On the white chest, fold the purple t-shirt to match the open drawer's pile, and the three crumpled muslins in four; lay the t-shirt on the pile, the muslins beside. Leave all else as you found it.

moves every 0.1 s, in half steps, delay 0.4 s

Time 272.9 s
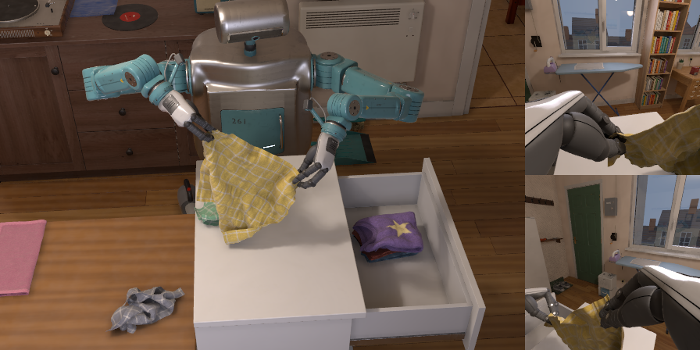C541 R468764598568573505521487403000t513542626i521549625m504552626e388772666 L521799594435575486482503598000t514461625i522452625m504451625e598794669

R499514493497518507500 L516448503494502480500
R498514495499518506500 L513446506494502480500
R499516493499518506500 L513446506494502480500
R500514496498514505500 L511450505495502482500
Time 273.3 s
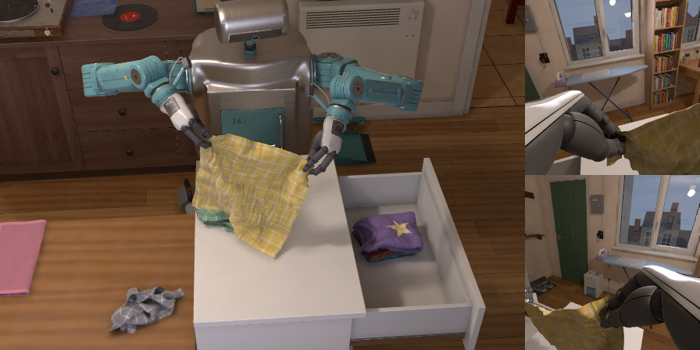C541 R466768595564576495510486402000t513542626i521549625m504552626e387769667 L527789594446583482483510598000t514461625i522452625m504451625e597787670

R499510497498512505500 L506462505496500485500
R499508497 L503476503
L502490501499500497500
hold
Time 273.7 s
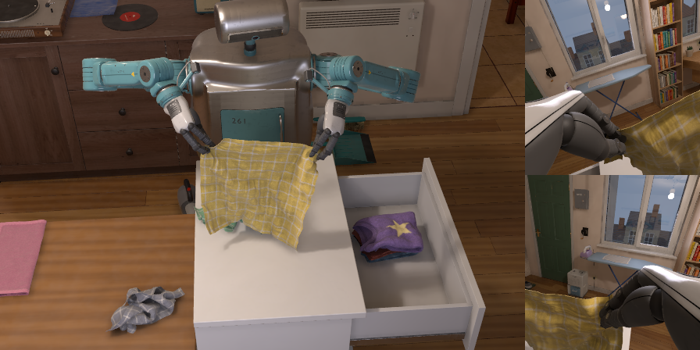C541 R466771593559579486498484401000t513542626i521549625m504552626e388767669 L531778595459589479486516598000t514461625i522452625m504451625e593779670

hold
hold
hold
hold
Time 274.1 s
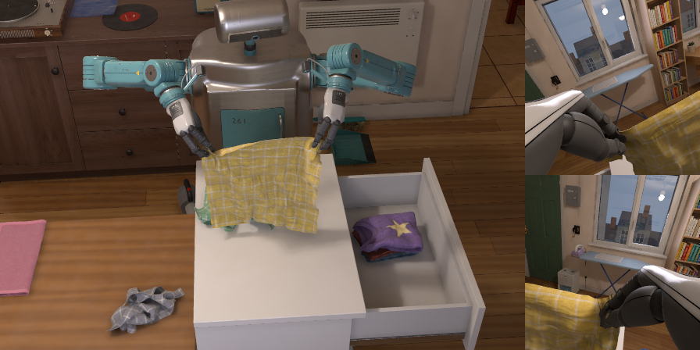C541 R466772592557580482493483402000t513542626i521549625m504552626e388766669 L532772595465591478488519597000t514461625i522452625m504451625e591775670

hold
hold
hold
hold
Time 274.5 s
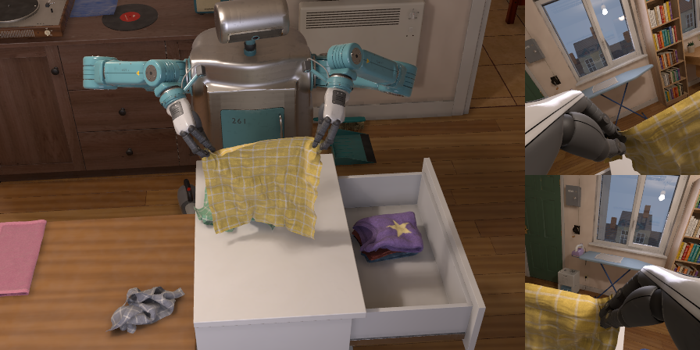C541 R466773592557580482493483402000t513542626i521549625m504552626e388766669 L532772595465591478488519597000t514461625i522452625m504451625e591775670

hold
hold
hold
hold
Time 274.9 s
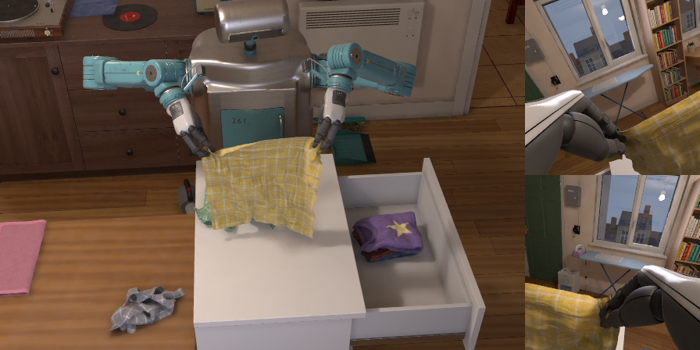C541 R466773592557580482493483402000t513542626i521549625m504552626e388766669 L532772595465591478488519597000t514461625i522452625m504451625e591775670

hold
hold
hold
hold
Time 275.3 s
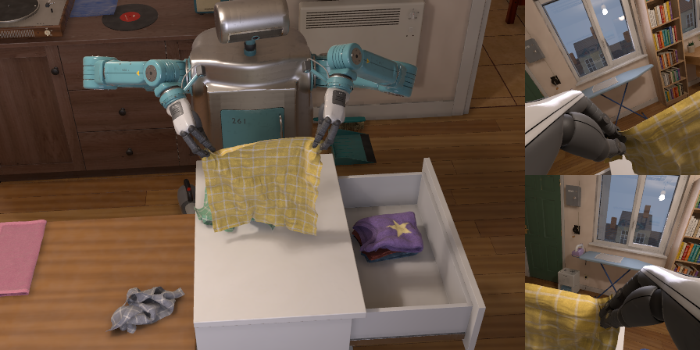C541 R466773592557580482493483402000t513542626i521549625m504552626e388766669 L532772595465591478488519597000t514461625i522452625m504451625e591775670

hold
hold
hold
hold
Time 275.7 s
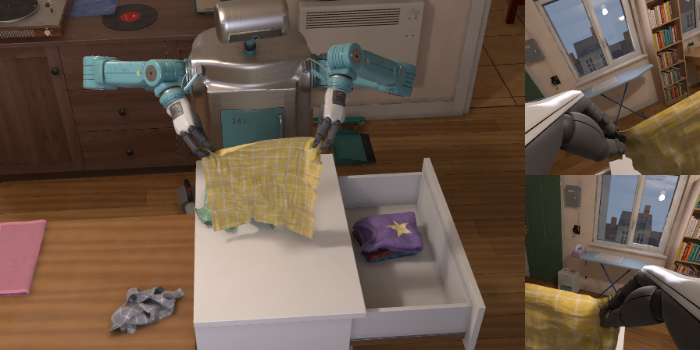C541 R466773592557580482493483402000t513542626i521549625m504552626e388766669 L532772595465591478488519597000t514461625i522452625m504451625e591775670

hold
hold
hold
hold
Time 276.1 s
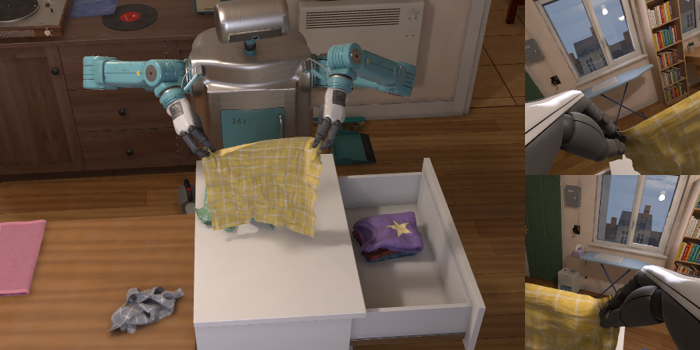C541 R466773592557580482493483402000t513542626i521549625m504552626e388766669 L532772595465591478488519597000t514461625i522452625m504451625e591775670

R502506516 L502500514
R504512530 L504502530501502498500
R507518543501500503500 L505502544503502497500e523498521
R508524545503498503500 L506506546503502497500
R507528538505498504500 L508510536503500497500
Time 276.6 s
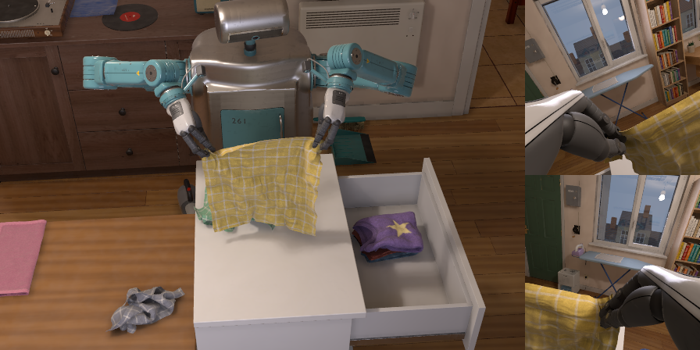C541 R466773592557580482493483402000t513542626i521549625m504552626e388766669 L532772595465591478488519597000t514461625i522452625m504451625e591775670

R505530524503498503500e491498509 L505512522503500497500
R504532506500500504500e493500506 L504518506501500498500
R501532492497502503500 L504524491496500498500
R502532477494504504500 L505532474492498499500
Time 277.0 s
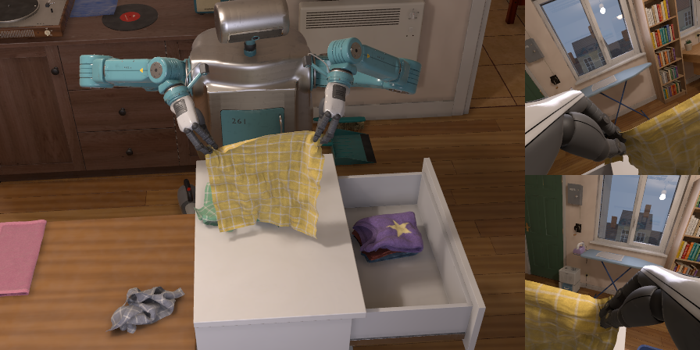C541 R467776600556581483493484402000t513542626i521549625m504552626e385766672 L533773603466592479489518598000t514461625i522452625m504451625e595775674

R502532466492506503500 L506536463490496498500
R502532461490506502500 L504534460489496500500
R501530463488506501500 L504532462489496500500
R502526466488506501500 L502530461489496500500
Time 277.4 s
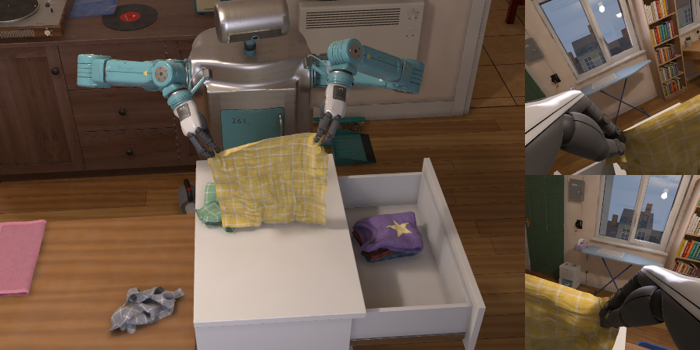C541 R468783603554583483494484402000t513542626i521549625m504552626e383767673 L534777605467592479489519598000t514461625i522452625m504451625e598777675

R503526464490506502500 L502528461489496500500
R502526461490506502500 L503528460489496500500
R502526461488506501500 L503528460489496500500
R501526463488506501500e513508486 L502528461488496501500
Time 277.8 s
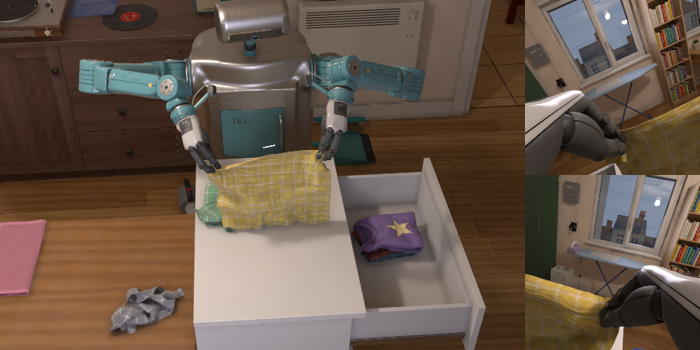C541 R468789595551582475490477403000t513542626i521549625m504552626e385770670 L535784597469591471487526596000t514461625i522452625m504451625e599782674

R501526463490506502500 L502528461488496501500
R500526465490506502500 L504528462489496500500e498514495
R502530466490506502500 L504530462489496500500
R500530465491506500500 L501530463489496500500
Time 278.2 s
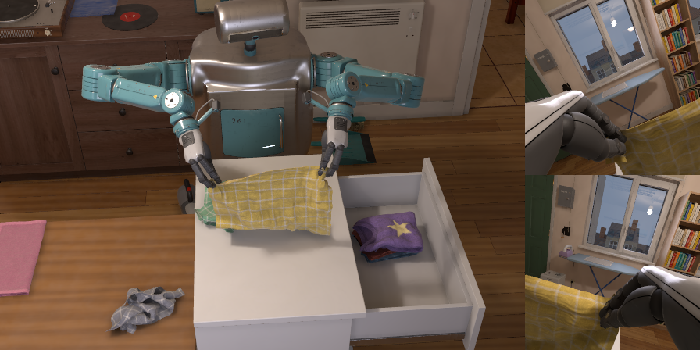C541 R469794588549581468487471405000t513542626i521549625m504552626e387772666 L535789589470589465485532593000t514461625i522452625m504451625e598786671

R502528466491506500500 L501532463489496500500
R501528468490504502500 L503532464489498500500
R501530468490504502500 L503532464491498500500
R501530468491506500500 L503532464492496499500
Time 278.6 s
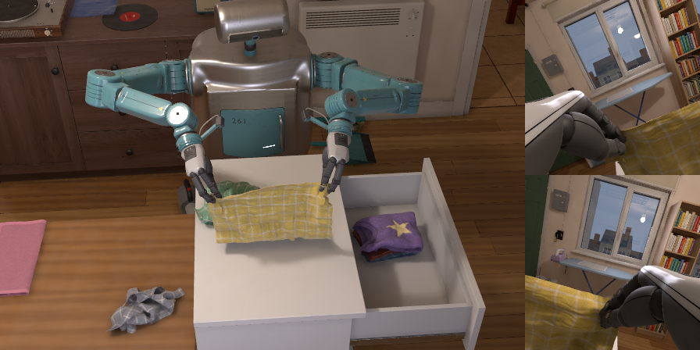C541 R469800579546579459483463409000t513542626i521549625m504552626e390775662 L536796580471585456482540590000t514461625i522452625m504451625e597789670

R501530468491506500500 L501532463490496498500
R501528468490504502500 L501534463489496500500
R504530467490504502500e520520485 L503532464491496500500
R502530466491506500500 L503532464491496500500
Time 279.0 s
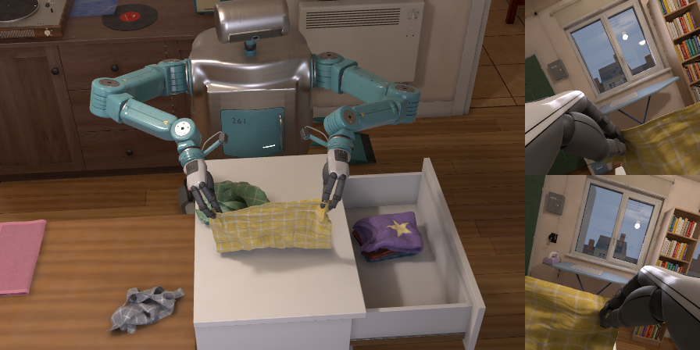C541 R469806572544576453480457412000t513542626i521549625m504552626e393780659 L536802572472582450480546586000t514461625i522452625m504451625e595794667

R501528468491506500500 L501532463489498500500
R501530468491504500500 L501532463489496500500
R502528466491504500500 L501530463489496500500
R502528466492506499500 L503530464489496500500e480520487
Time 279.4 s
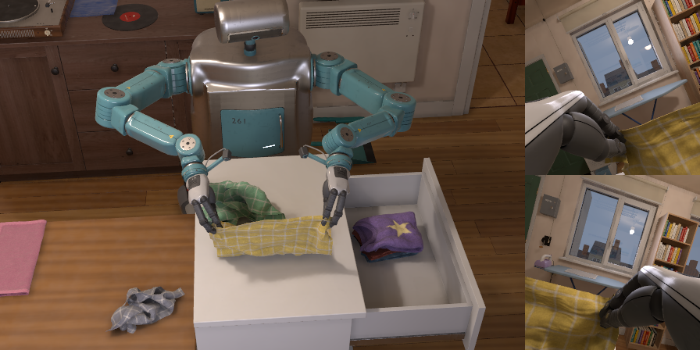C541 R470813564542573446478451416000t513542626i521549625m504552626e397785655 L536809564475579444478552582000t514461625i522452625m504451625e592800665

R502528466492506499500 L502532461489496500500
R502530466489504500500 L502530461491496500500
R500528465489504500500e527532488 L502530461491498500500
R500528465491506500500t502512497e531528490 L501528463489498500500
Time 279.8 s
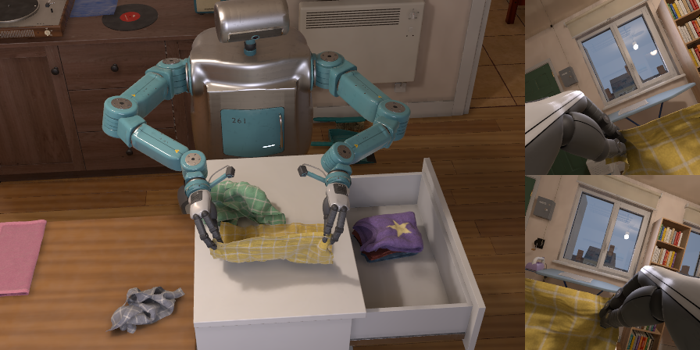C541 R470818557539570440475446420000t513542626i521549625m504552626e401791652 L537815556476574437476558578000t514461625i522452625m504451625e588805662

R502528466491506500500t502511497e533528490 L503530464489496500500
R501524472492504499500 L502526470491496500500
R500516480494502499500 L501518478
R500506489 L500506489
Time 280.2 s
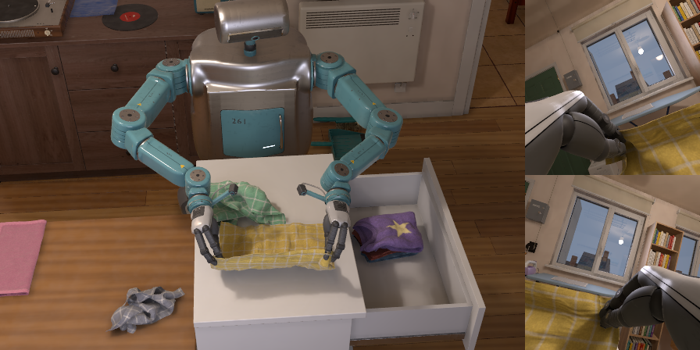C541 R470824551538566435472441424000t513542626i521549625m504552626e406799649 L537821549478571433474562574000t514461625i522452625m504451625e582810659

L502502496498500499500
hold
hold
hold
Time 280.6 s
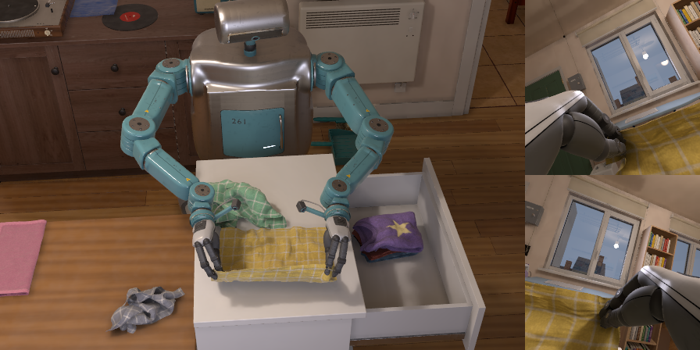C541 R470829543536562430470437428000t513542626i521549625m504552626e412804647 L537827541479566428473567569000t514461625i522452625m504451625e576815657

R499500502 L499498502
R499498506 L499494508
R499494513503500499500 L500488515502500501500
R498488519504500500500 L501482527504500500500
R499486526504498500500 L502478536504502500500
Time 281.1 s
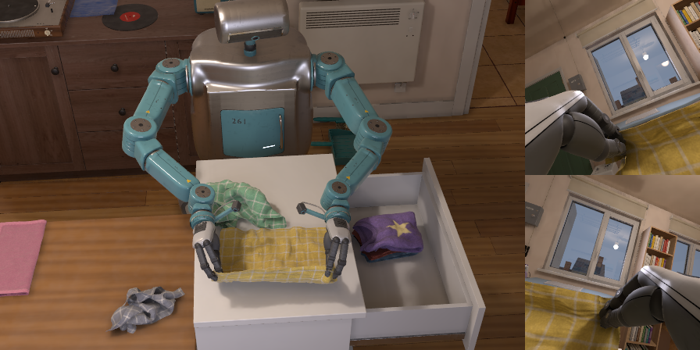C541 R470829543536562430470437429000t513542626i521549625m504552626e413804647 L538827541479565427473568569000t514461625i522452625m504451625e576815657

R500488529504496502500 L500480539504502500500
R498490530504496500500 L500482539506502501500e535482515
R498492530504498500500 L498488539506502501500e532482516
R500494530506498501500 L499492541506502501500
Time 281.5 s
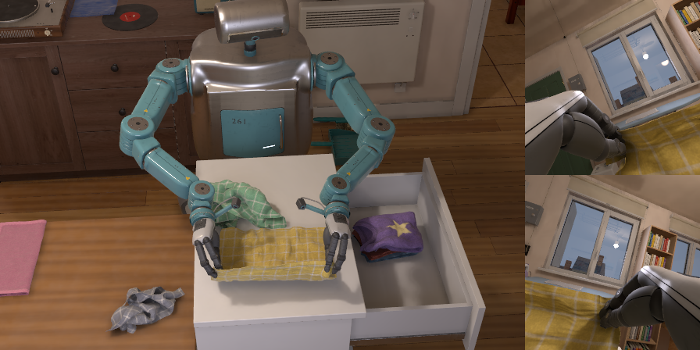C541 R470828545536563431470438428000t513542626i521549625m504552626e410803648 L537825544479566428473567569000t514461625i522452625m504451625e579814658

R499498532e482482507 L499496541506502501500
R499502532504498500500 L499498541504502500500
R498502534506496501500 L499502541504502500500
R498504534506496501500 L501504542506502501500
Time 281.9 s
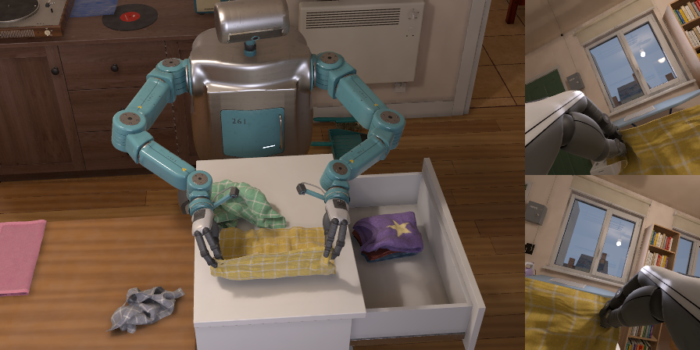C541 R470826552538565434471440425000t513542626i521549625m504552626e405800649 L537821552478569431474564572000t514461625i522452625m504451625e586811661

R497504536506498501500t502512497 L501506542506502501500
R500504535504498500500t502511497 L499506541506502501500
R498506534504498500500 L499508541506502501500e523494517
R499508532504498500500 L500510539e524496520
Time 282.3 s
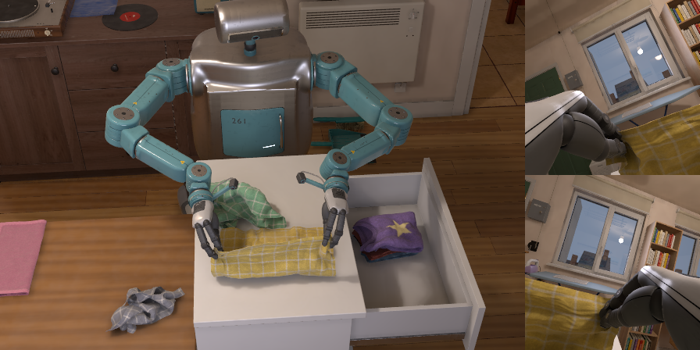C541 R470826559538567437473443423000t513542626i521549625m504552626e400797651 L537821561477571434475562575000t514461625i522452625m504451625e592810665

R499510532504498502500 L498512539504502500500
R499514532504498502500e485494509 L501516538504502500500
R500518530504498500500 L501522538504502500500
R500518530504498500500 L501524538
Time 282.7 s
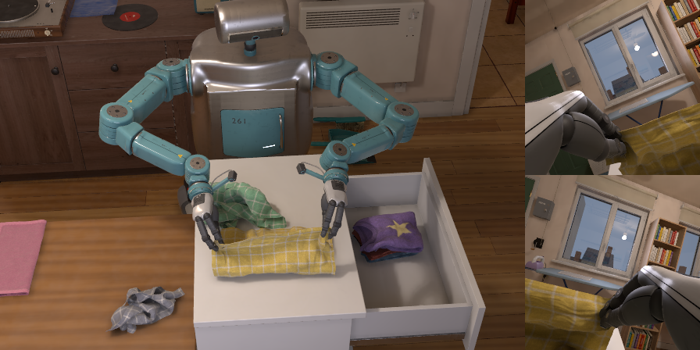C541 R470827566539569440474445420000t513542626i521549625m504552626e396797653 L537823570476574437476558578000t514461625i522452625m504451625e597810668

R500522529 L500524535504502502500
R499520528504498502500 L500526535504502500500
R499520528504498500500 L501526533504502500500
R499520528504498500500 L499528532504502500500
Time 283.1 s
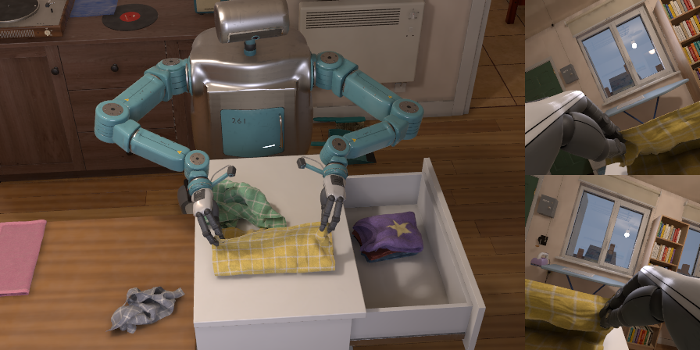C541 R470830573540571442475447419000t513542626i521549625m504552626e393796655 L537826578476576439477556579000t514461625i522452625m504451625e601811672

R499522526504498500500 L500530530504502500500
R498522523504498502500e491502505 L500530529504502500500
R498522523504498502500e494502504 L500532529504502502500
R499520522504498500500e494506504 L501532527504500502500
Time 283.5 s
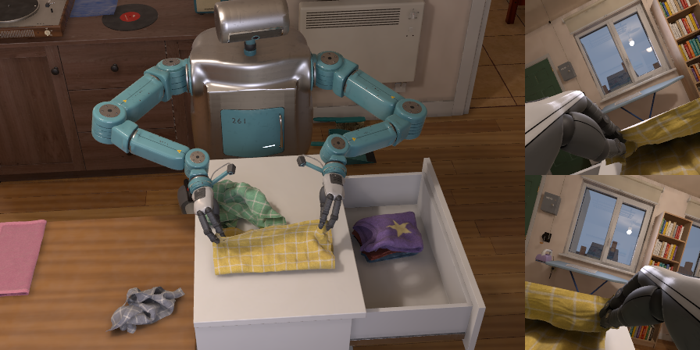C541 R470834579541573445477450417000t513542626i521549625m504552626e391798656 L537831586475577441477554581000t514461625i522452625m504451625e604813676

R501520518e495508502 L502528521504500500500
R499514513 L501518513e505500504
R499508506 L499512506
hold
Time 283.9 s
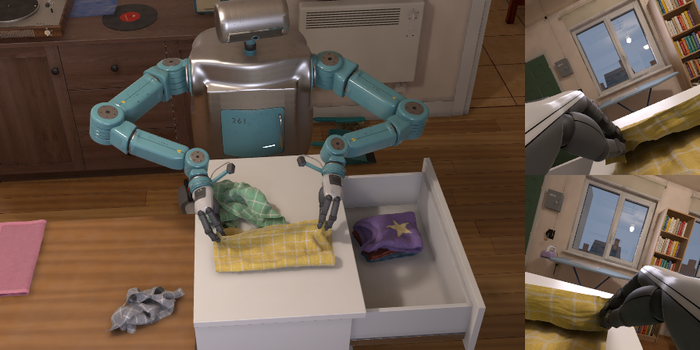C541 R470838584541574447478451415000t513542626i521549625m504552626e389800657 L536837591474579444478552583000t514461625i522452625m504451625e606816679

L499500502
hold
hold
Ri499495498 Li498508497
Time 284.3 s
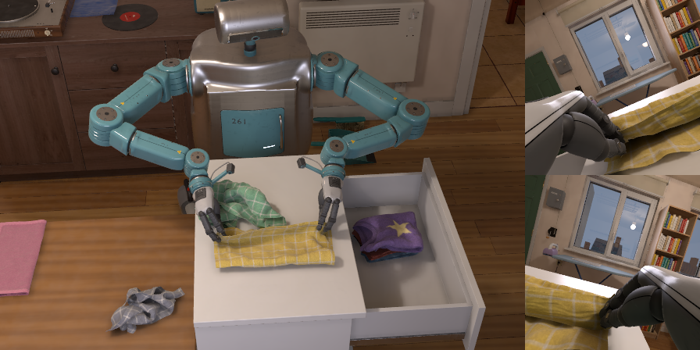C541 R470842588542575448478453414000t513542626i521549625m504552626e388801657 L537842595474580445478550584000t514461625i522452625m504451625e607817680

Rt502505498i500500499m500501499 Lt502490496i499502499m500498499
Rt502494500i500509501m500508500 Lt502502498i499491500m500490500
Rt502488499i501514500m500513500 Lt502510499i500484501m500485500
Ri500516501 Lt502512500i499483501m500486501
Rt501491499i500513500 L500500500i500488500
Ri500506499 Lt500504500i500496499
hold
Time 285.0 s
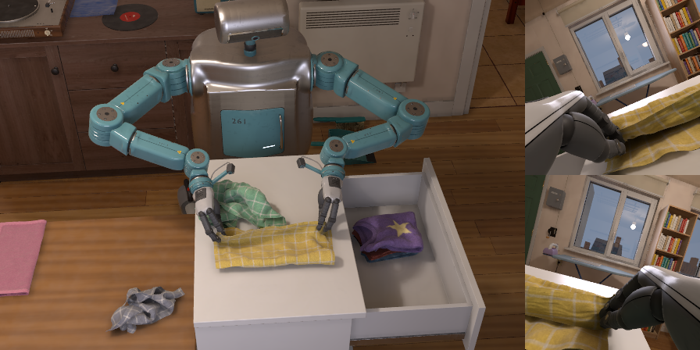C541 R470842588542575449478453414000t513541626i521549625m504554625e388801657 L536842596474580445478550584000t513461624i522450626m504448624e607817680

Rt500499500
hold
hold
hold
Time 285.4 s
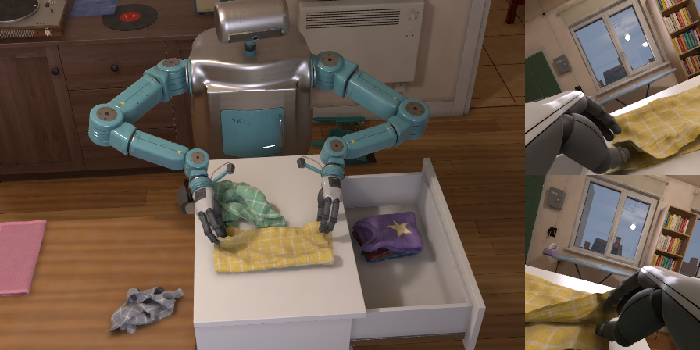C541 R470842588542575448478453414020t515530625i521565626m504565625e388801657 L537842596474580445478550584022t515472624i521434625m504434625e607817680

R499500508 L502500505
R497500516 L503500512
R494498524 L506498520
R490496528 L509498524
R487496529502498501500 L512498523502502501500
R483496528504498502500 L514496522504502500500
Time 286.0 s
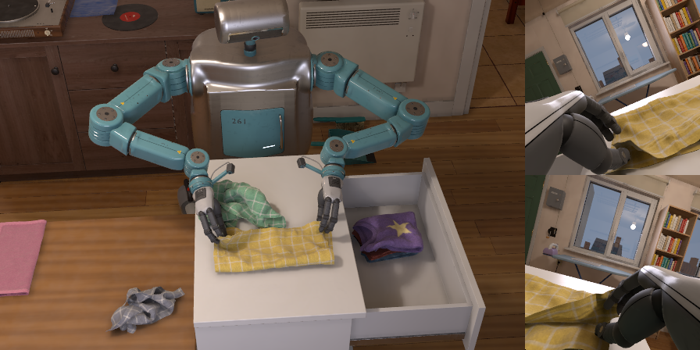C541 R470842588542575449479453414021t515528625i522565625m504565625e388801658 L537842596474580445478550584022t515472624i521435625m504434625e607817680

R480492526504498500500e476488520 L518494519506502501500
R474490524506496501500e472482525 L519490515506502501500
R474488519507496499500 L521488512506502501500
R476488514509496500500 L518486508509504500500
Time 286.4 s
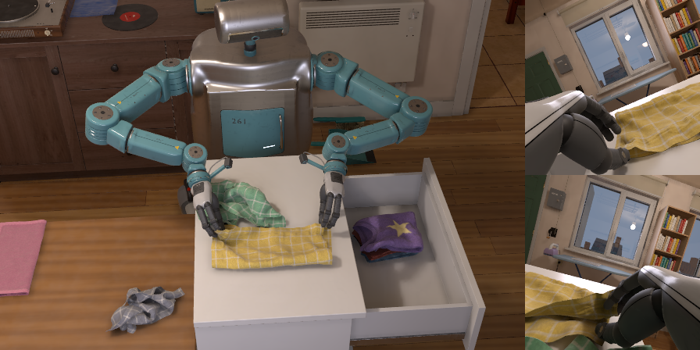C541 R468841594542575449479453414021t515528625i522565625m504565625e384801660 L539842600474580446479550584022t515472624i521435625m504434625e610816684

R480484506508496501500 L514482504509504500500
R483480503508496501500 L511480500508502501500
R486476502506496501500 L509474500506502501500
R488470501506496501500 L508468497506502501500
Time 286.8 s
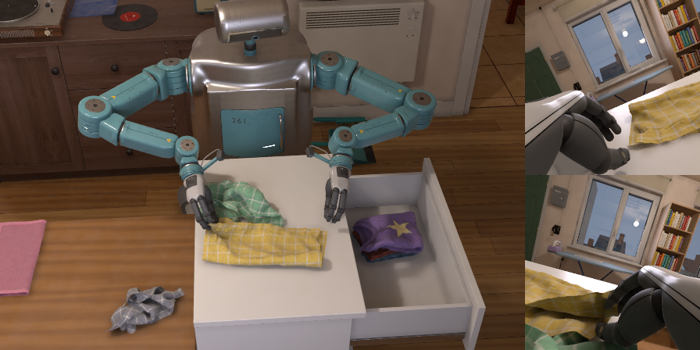C541 R464840598543577452481456412021t515528625i522565625m504565625e379799665 L542841604473582449479547586022t515472624i521435625m504434625e613813688

R489466500507496499500 L507464494509502500500
R492462499507496499500 L507464494509502500500
R494468499506498501500e492472512 L502468495506504501500
R496476500504498502500e499478506 L502474496
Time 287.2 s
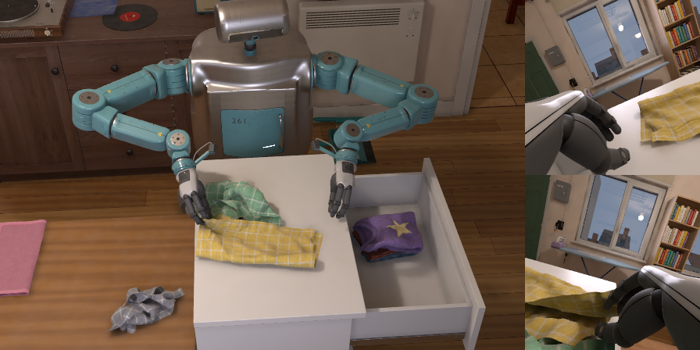C541 R459836600544580458484462409021t515528625i522565625m504565625e375795669 L545836605471585455481541589022t515472624i521435625m504434625e615810690

R498486499e500488504 L501486498e497488497
hold
hold
hold
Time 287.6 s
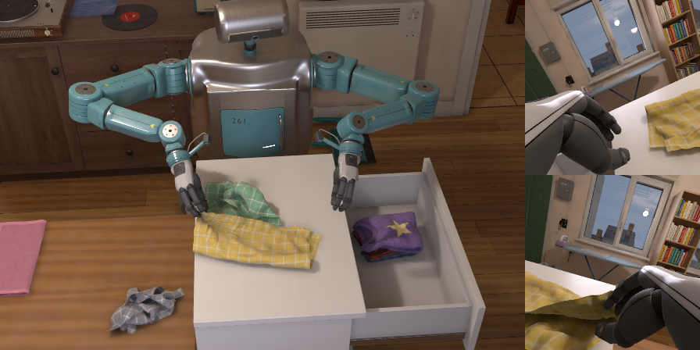C541 R457828600545581464486466407021t515528625i522565625m504565625e373790672 L546829604471587460483536592022t515472624i521435625m504434625e615806689

hold
hold
R502506505500500504500
R502512510500500511500
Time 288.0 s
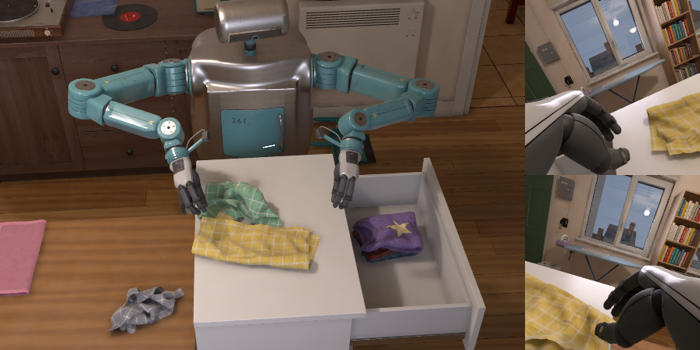C541 R457827600545582464487467407021t515528625i522565625m504565625e373789672 L546827604470587461484536592022t515472624i521435625m504434625e615804689

R504518515497500516500
R506524520497502523500
R507526523496502524500
R507526523496500524500
R507528523498500525500
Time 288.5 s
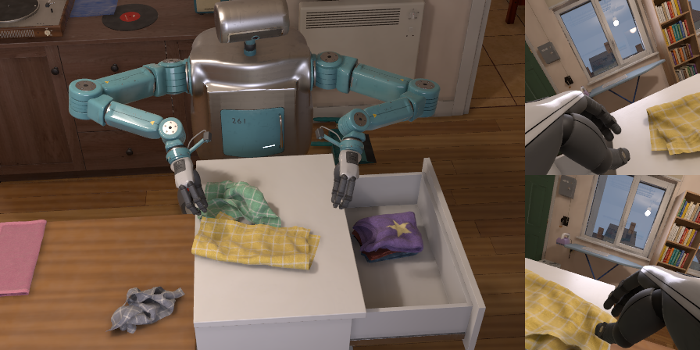C541 R457828601543583464487466407021t515528625i522565625m504565625e374789671 L546827604470587461484536592022t515472624i521435625m504434625e615804689

R505528522498502523500e528492477
R504530515498500514500e523496484
R501534507
R500534504500500500500
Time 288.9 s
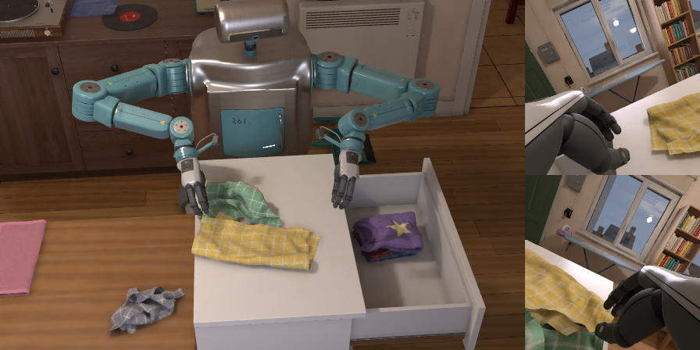C541 R458833606528588461493462408021t515528625i522565625m504565625e377788668 L546827604470587461484536592022t515472624i521435625m504434625e615804689

R499536506
R502522514
R503508528
R504500535
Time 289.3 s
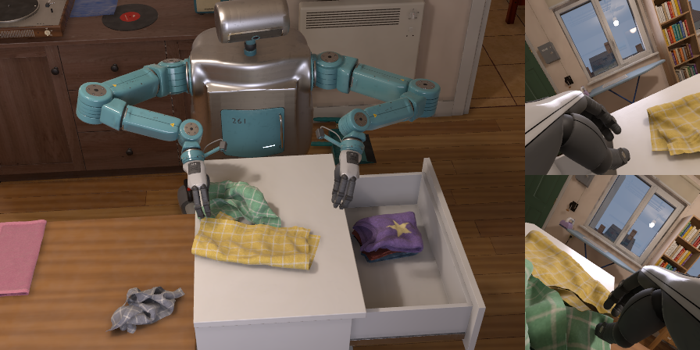C541 R459839609518590460497460409021t515528625i522565625m504565625e381788665 L546827603470587461484536592022t515472624i521435625m504434625e615804689

R504500535
R507500534e506492496
R505498533e503492497
R503486519505500498500
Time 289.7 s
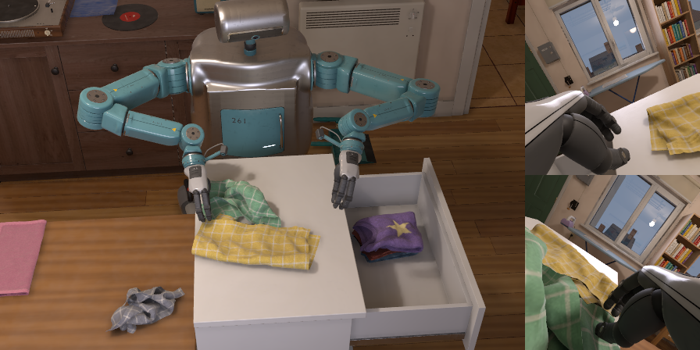C541 R459844612518590460497460408021t515529625i522565625m504565625e381791664 L546827604470587461484536592022t515472624i521435625m504434625e615804689

R497474503510498498500
R496466494512498497500
R495466491513498495500
R496466489513498495500
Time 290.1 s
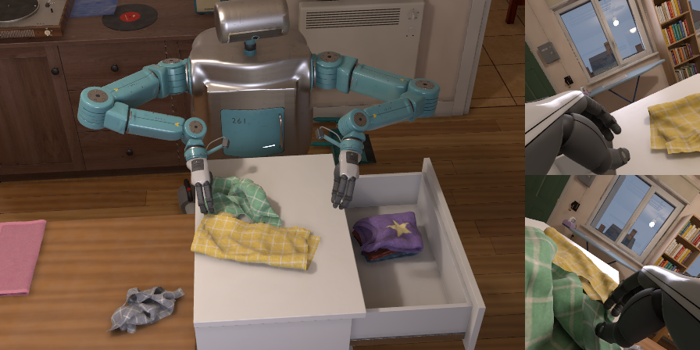C541 R460844618518590460497460408021t515529625i522565625m504565625e382791663 L546827604470587461484536592022t515472624i521435625m504434625e615804689

R496466489511496494500
R497472492509498495500
R498478495508498497500e495484511
R499488497e499486506
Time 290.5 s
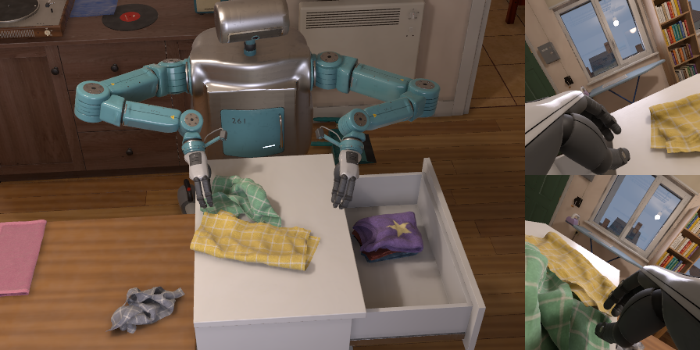C541 R460839620520592467497466406021t515529625i522565625m504565625e379787667 L546827604470587461484536592022t515472624i521435625m504434625e615804689

hold
L498500499
hold
hold
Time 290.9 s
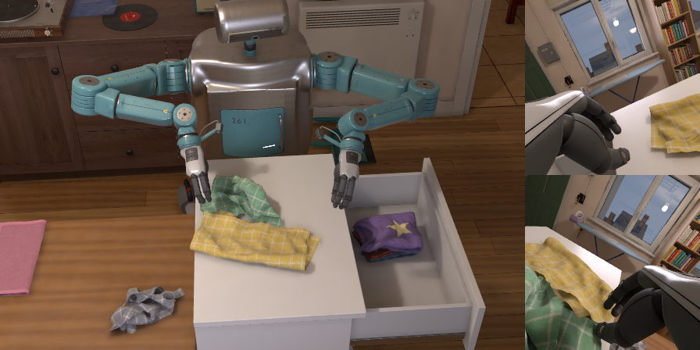C541 R459832618524594475498475403021t515529625i522565625m504565625e377783670 L546827604470587461484536592022t515472624i521435625m504434625e615804689

R502504501497494501500
R502508501495486502500
R504512502495478502500
R505516502492472503500
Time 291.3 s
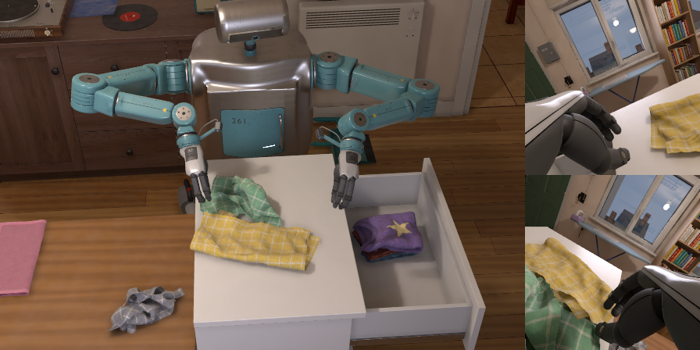C541 R459832618524594476498475403021t515529625i522565625m504565625e377783670 L546827603470587461484536592022t515472624i521435625m504434625e615804689

R505518502491470505500
R505518502491470505500
R505518502492470503500
R505518502490468502500
